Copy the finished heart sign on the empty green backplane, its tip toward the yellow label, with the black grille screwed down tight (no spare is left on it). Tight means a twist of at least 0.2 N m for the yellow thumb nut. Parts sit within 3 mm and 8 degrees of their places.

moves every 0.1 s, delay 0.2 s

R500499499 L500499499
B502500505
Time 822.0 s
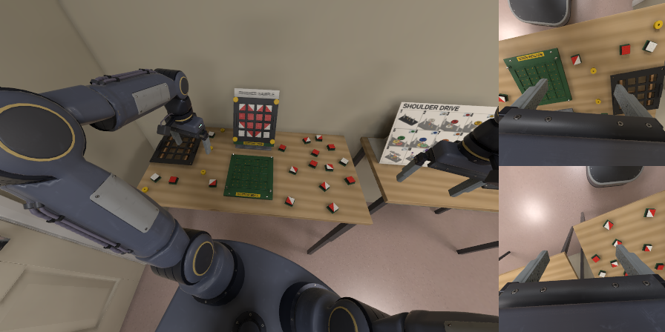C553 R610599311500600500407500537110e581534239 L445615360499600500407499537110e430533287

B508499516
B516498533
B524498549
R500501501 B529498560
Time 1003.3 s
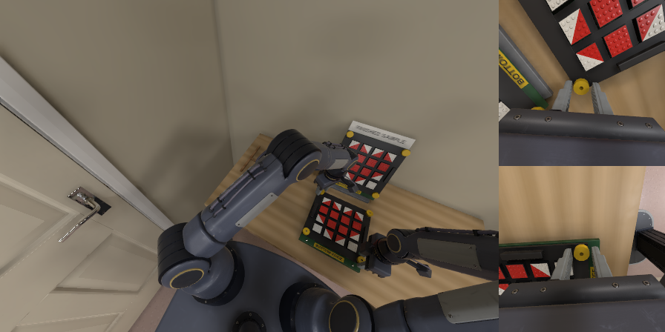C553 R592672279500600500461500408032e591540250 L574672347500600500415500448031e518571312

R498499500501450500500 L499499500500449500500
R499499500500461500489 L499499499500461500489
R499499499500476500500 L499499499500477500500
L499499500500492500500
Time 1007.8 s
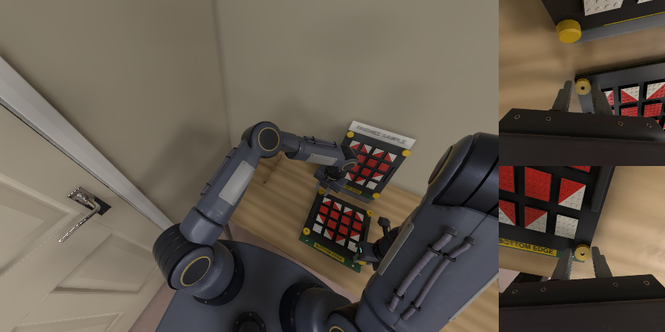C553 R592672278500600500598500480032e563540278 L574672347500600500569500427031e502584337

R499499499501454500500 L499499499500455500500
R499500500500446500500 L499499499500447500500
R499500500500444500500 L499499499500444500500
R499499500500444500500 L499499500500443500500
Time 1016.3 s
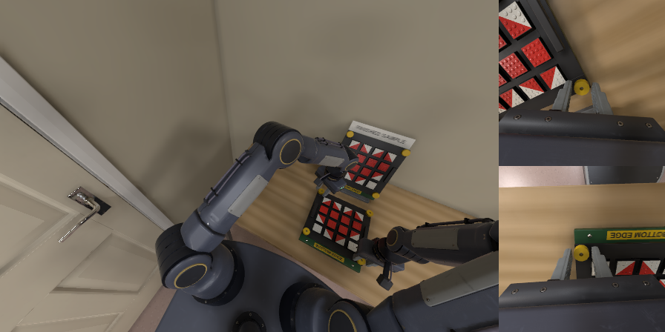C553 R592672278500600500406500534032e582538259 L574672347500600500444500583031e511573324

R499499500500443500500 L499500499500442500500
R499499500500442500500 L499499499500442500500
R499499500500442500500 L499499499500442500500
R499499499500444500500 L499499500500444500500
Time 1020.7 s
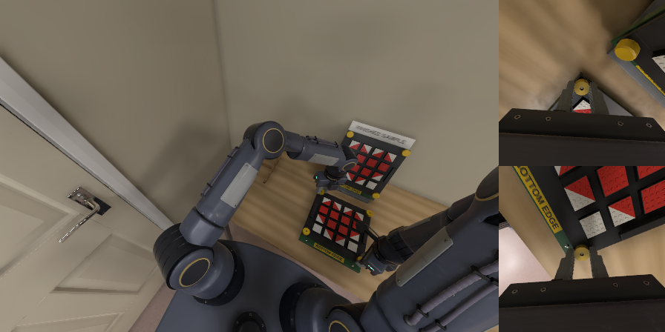C553 R592672278500600500577500564024e571538270 L574672347500600500600500507023e504581334

R498499498500532500500
R498499498500532500500
R498499499500528500500
R498499499500522501500
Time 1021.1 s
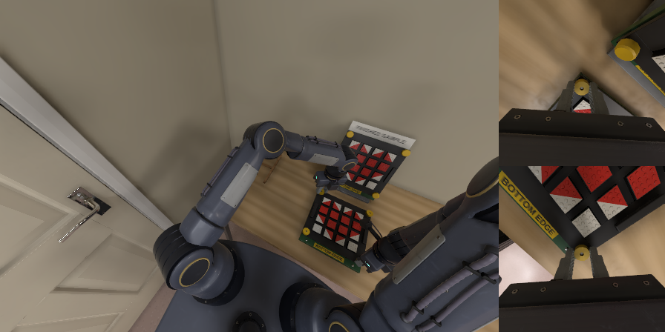C553 R592672278500600500591499541026e569539272 L574672347500600500600500507023e504581334

R498499499500513501500
R498499499
hold
hold
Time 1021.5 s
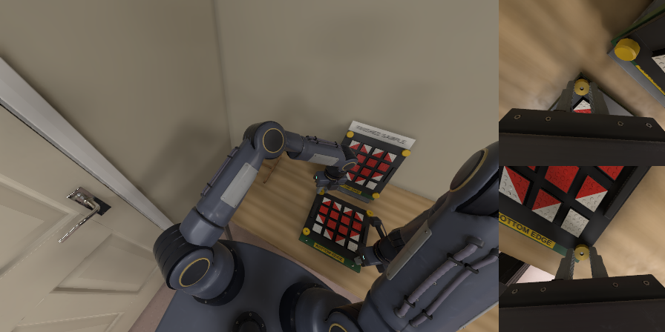C553 R593672278500600500599500511024e567539274 L574672347500600500600500507023e504581334

R498499499500507500500
R498499499500514500500
R498499499500518500500
R498499499500519500500
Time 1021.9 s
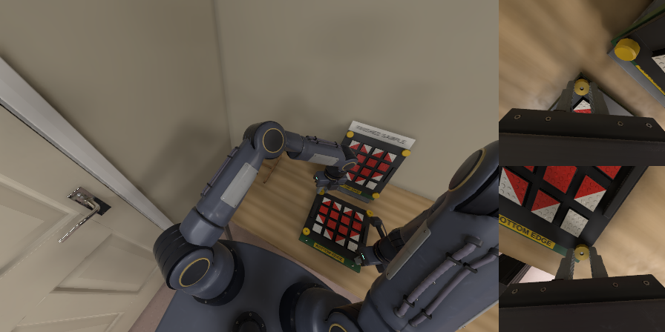C553 R592672278500600500600500508024e567539275 L574672347500600500600500507023e504581334

R498499499500520500500
R498499500500520500500
R498499500500514500500
hold
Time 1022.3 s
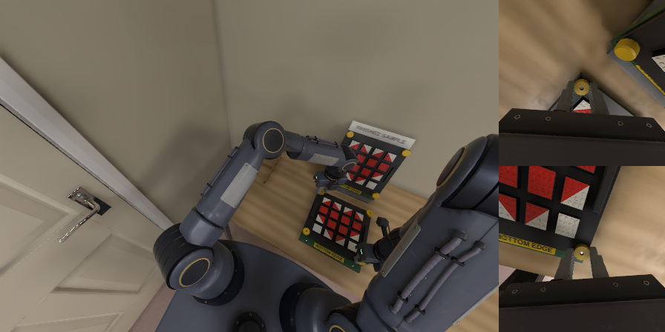C553 R592672278500600500599500483025e564540277 L574672347500600500600500507023e504581334

R498499499
hold
hold
R498499499500501500514
R498499499500501500507
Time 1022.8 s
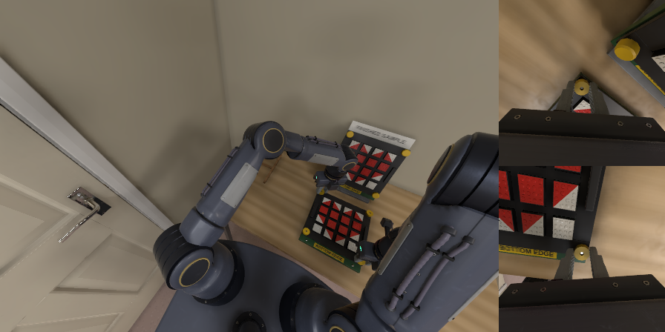C553 R592672278500600500596500472025e563540278 L574672347500600500600500507023e504581334

hold
hold
R499499499500500500500
hold
hold
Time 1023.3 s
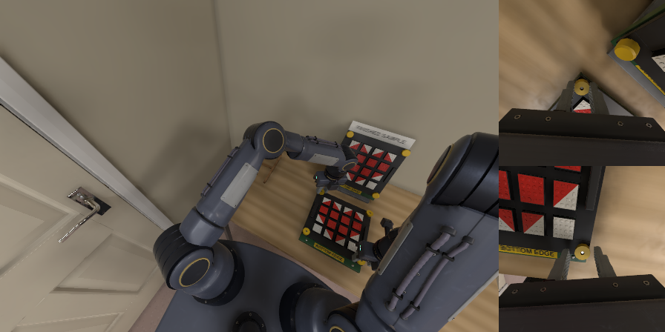C553 R592672278500600500596500471035e563540278 L575672347500600500600500507023e504581334

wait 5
R499499500500493500500
R499499500500480500500
R499500500500467500500
R499500499500456500500
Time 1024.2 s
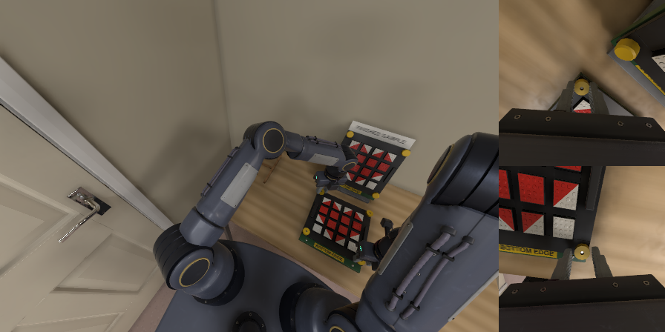C553 R592672278500600500597500474032e563540278 L575672347500600500600500507023e504581334

R499499499500451500500
R498499499500449500500
R498499500500450500500
R499499500500449500500
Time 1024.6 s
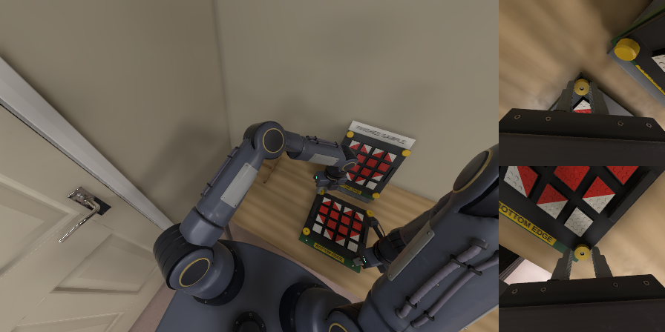C553 R592672278500600500595500531032e568539273 L575672347500600500600500507023e504581334

R499499500500453500500
R499499499500460500500
R499499499500472500487
R499499499500487500500
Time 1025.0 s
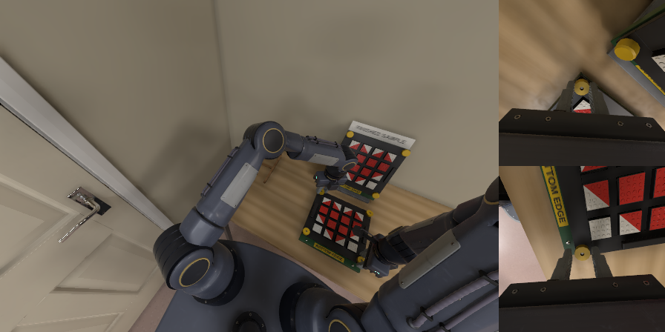C553 R592672278500600500552500585032e573538268 L575672347500600500600500507023e504581334

hold
hold
hold
hold
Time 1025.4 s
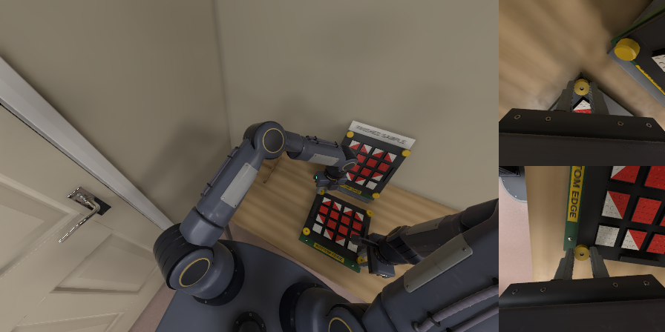C553 R592672278500600500528500596025e575538266 L575672347500600500600500507023e504581334

R498499499500507500493
R498499499500518500500
R499499499500527500500
R499499499500530500500
R499499498500529500500
